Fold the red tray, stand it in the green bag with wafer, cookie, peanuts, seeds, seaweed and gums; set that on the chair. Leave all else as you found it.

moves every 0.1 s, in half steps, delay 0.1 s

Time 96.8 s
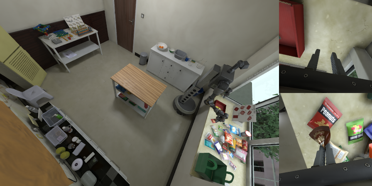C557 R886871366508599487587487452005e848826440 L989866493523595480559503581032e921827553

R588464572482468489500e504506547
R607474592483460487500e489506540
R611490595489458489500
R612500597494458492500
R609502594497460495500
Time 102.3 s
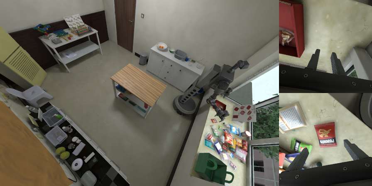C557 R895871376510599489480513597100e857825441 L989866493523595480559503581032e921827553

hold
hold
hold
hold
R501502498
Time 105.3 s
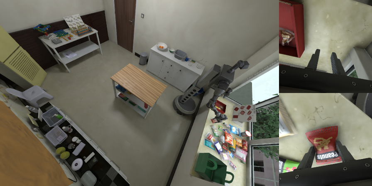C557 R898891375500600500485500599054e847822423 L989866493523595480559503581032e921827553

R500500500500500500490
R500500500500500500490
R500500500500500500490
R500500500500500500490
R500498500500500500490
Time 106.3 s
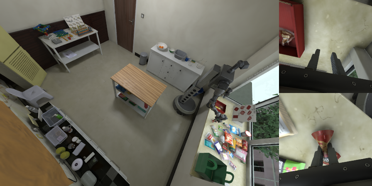C557 R898891375500600500485500599013e847822423 L989866493523595480559503581032e921827553

hold
hold
hold
R499498502
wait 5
R500500500500500500497
hold
R500498500
R500498500500500500497
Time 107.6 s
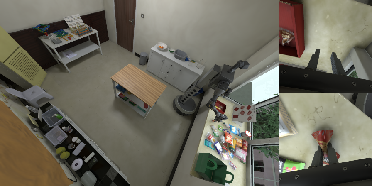C557 R898891375500600500485500599011e847823423 L989866493523595480559503581032e921827553

hold
hold
hold
R500498500500500500497
hold
R500496500
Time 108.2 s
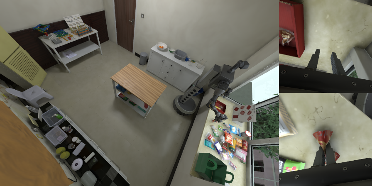C557 R898891375500600500485500599006e847823423 L989866493523595480559503581032e921827553

R500488500
R500478500
R502460501497500497500
R504440499490500491500
R505426497485500488500
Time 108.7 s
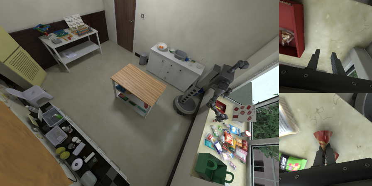C557 R899885375502600499485502599006e851824429 L989866493523595480559503581032e921827553

R503420497483500487500
R501438496488500490500
R501468498
R501492498498500499500
hold
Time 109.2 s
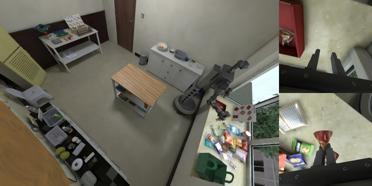C557 R899870375510599489486512598006e858824439 L989866493523595480559503581032e921827553

R498500499
hold
hold
hold
hold
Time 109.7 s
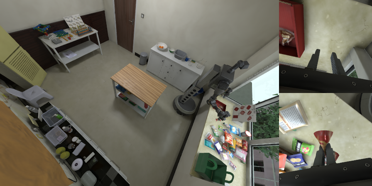C557 R899870375510599488486513598006e857824439 L989866493523595480559503581032e921827553

hold
hold
hold
hold
hold
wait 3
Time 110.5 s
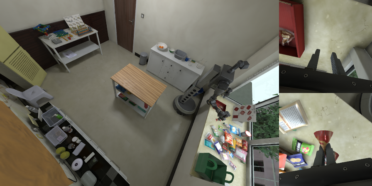C557 R899870375510599488486513598006e857824439 L989866493523595480559503581032e921827553

R500500500500500500507
hold
hold
hold
hold
hold
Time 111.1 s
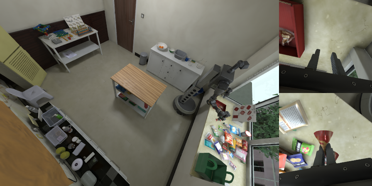C557 R899871375510599488486513598006e857824439 L989866493523595480559503581032e921827553

hold
hold
hold
hold
hold
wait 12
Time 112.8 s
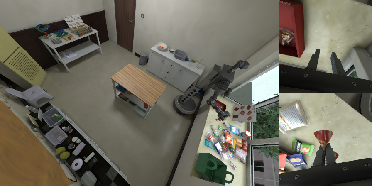C557 R899871375510599488486513598006e857824439 L989866493523595480559503581032e921827553

hold
hold
hold
hold
hold
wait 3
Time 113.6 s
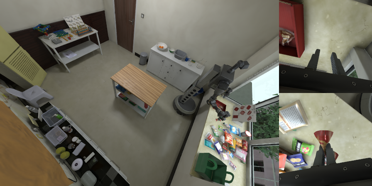C557 R899871375510599488486513598006e857824439 L989866493523595480559503581032e921827553

hold
hold
hold
hold
Re510496494
hold
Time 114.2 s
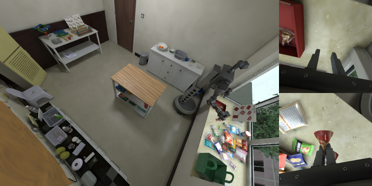C557 R899871375510599488486513598006e857824439 L989866493523595480559503581032e921827553

R522488525497502495500e521498520
R557470565494504486500e525502559
R587466592497510481500e514502568
R601480600506520479500e498502545
R606496598514528479500
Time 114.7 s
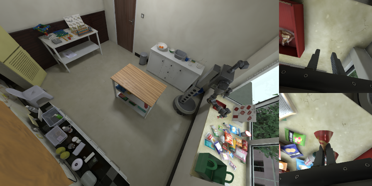C557 R912865388519597485493516598006e862824447 L989866494523595480559503581032e921828553

R608502596520530481500
R601502600521528483500
R594500609521528485500
R579500619520530487500
R569500625522530487500
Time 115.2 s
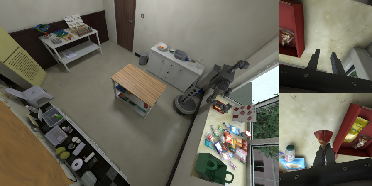C557 R940865418531595495523498597006e858825448 L989866493523595480559503581032e921827553

R560500629522530487500
R557502632521530491500
R552510628519530499500
R550522626516532511500
R535558593511526522500
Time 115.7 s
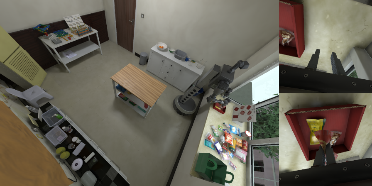C557 R955867452533594501549482585006e862824448 L989866493523595480559503581032e921827553

R513602549504516530500e567476489
R500610516501508527500e557478482
R496580499501502513540
R497546497501500504540
R499516498500500500540
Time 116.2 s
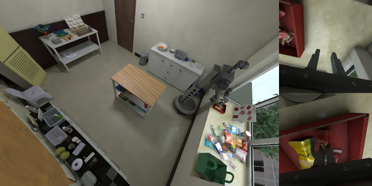C557 R957888458517599501558489581010e873820445 L989866493523595480559503581032e921828553

R500500500500500500540
R498500499500500500536
hold
hold
hold
